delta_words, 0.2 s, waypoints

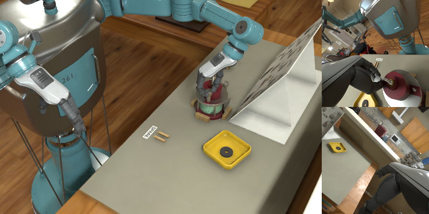R -247 629 641, 0 100 0, 83 0 -55, 96, tips 15 -12 123, 21 106 124, 4 106 125. L 128 813 944, 0 100 -1, 92 1 40, 13, tips 16 -33 124, 23 -62 125, 6 -61 125. Base. Camera 944, -2 68 73, 100 3 0

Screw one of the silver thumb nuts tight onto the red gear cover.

R near 1 tipaway 0t500500500 L right 0 tipaway 1 cw 8 close 13t500482494i499509497m500509497 B500500500
